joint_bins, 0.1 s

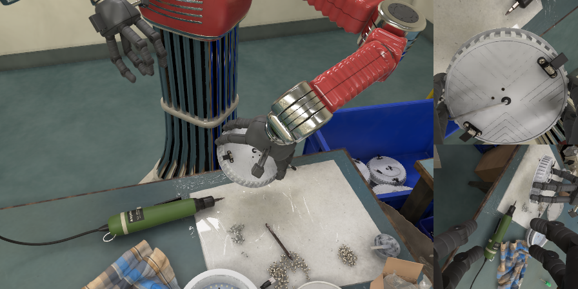R joints 83 10 -71 106 78 -75 9, 420 171 263, 7 57 -82, 7 82 57, 61, tips 18 -41 147, 18 37 147, -18 37 147, -18 -37 147. L joints 40 74 -37 95 -73 100 -65, 390 420 123, -27 -44 -86, 19 -90 40, 126, tips 19 75 146, 18 -74 146, -18 -74 146, -18 75 145. Torso joints 403. Camera 886 648 689, -59 -38 -71, -54 84 -1

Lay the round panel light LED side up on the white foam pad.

126 127 126 129 123 137 132 119 128 129 128 128 125 128 128 125 128 128 131 128 129 125 129 121 136 130 136 239 128 128 128 128 128 128 128 128 128 128 128 128 129
